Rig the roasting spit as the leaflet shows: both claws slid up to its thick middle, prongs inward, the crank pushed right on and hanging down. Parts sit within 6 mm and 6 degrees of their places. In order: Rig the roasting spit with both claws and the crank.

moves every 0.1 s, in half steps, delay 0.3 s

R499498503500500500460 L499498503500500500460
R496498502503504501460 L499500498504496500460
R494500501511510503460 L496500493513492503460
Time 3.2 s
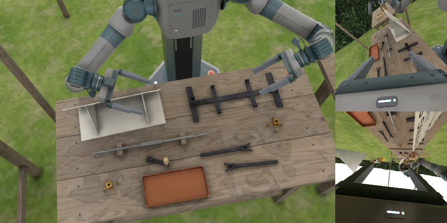C564 R464789406593533484518497598128e375836459 L576803429417552479496532594128e660822503

R487500500522520507460 L495504482528480506460
R479502497537532510469 L493508470545468509460
R470502495549546513500 L492514457562456511500
R464504496559556515500 L490520449573448512500
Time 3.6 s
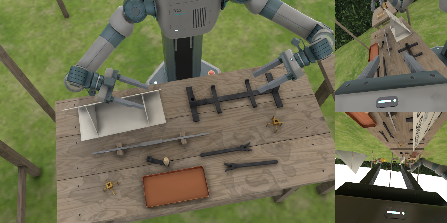C564 R463789406592535481523493597048e373834460 L576803428418552478492527596057e660821502

R460506496561562514500 L490524445579442514500
R457510495563564513500e451404514 L491530444581438513500
R457510495561566509500 L492532446581436513500
R459510494562568507500 L492536446578436512500
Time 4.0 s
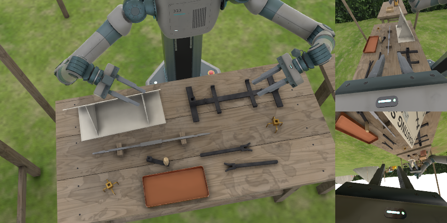C564 R458790405581550470549469581046e363821463 L574807420420556477466489593046e659818497

R460512496557568502500 L493538447577438510500
R460512496556568500500 L494540449574438509500
R460514496555566497500 L495542451572438508500
R461514495553566493500 L496546453570438509500
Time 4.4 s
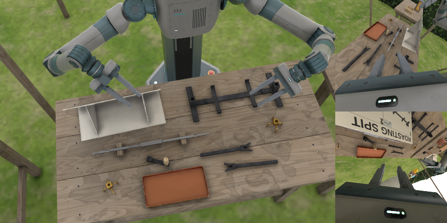C564 R451792404566565462575450543046e357807465 L573812411424561476440450562046e658815492

R465518493549566491500 L497548454568440510500
R468520494546566490500 L496548457567440508500
R472520494544564489500 L495550460565442509500
R477518494538558487500 L495550460564442508500
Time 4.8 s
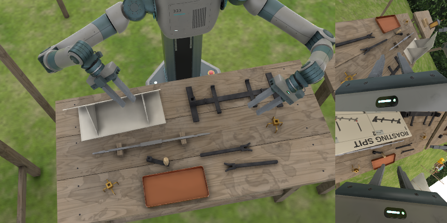C564 R445794403553575461581441497046e356800464 L572820402429567477430430515046e655813485

R482516496530548489500 L494550462560444508500
R487512496522536491500 L494552462560444508500
R493506499512522494500 L493552465558444508500
R496502502507512496500 L493554465556446509500
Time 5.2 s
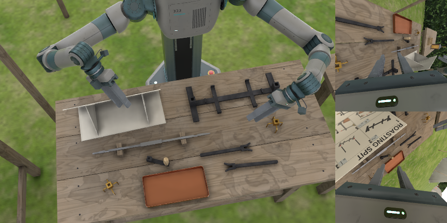C564 R441798401546581462569441458046e356798463 L571828396433571480436430467046e651813479

L491554469554446509500
L489556470554448509500
R501498502 L488554472552450509500
L486556473550450510500
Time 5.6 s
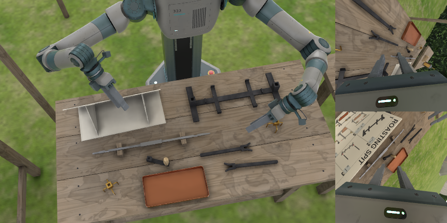C564 R440799401544582463563442448046e356797463 L570837390435574483456445429046e647814475

L483556475547452509500
L479556477546452510500
L477554481545454509500
L471554483541458510500
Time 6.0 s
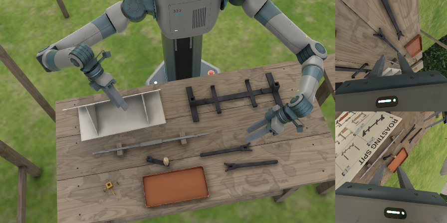C564 R440799401544582463563442448046e356797463 L568846385435575487481467407046e643817471

L471550488536464509500
L470544490529470508500
L474534493521478505500
L480524497
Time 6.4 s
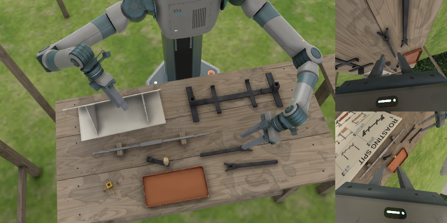C564 R440799401544582463563442448046e356797463 L563855382434574489506490401046e639820468

L487514500505494502500
hold
hold
hold
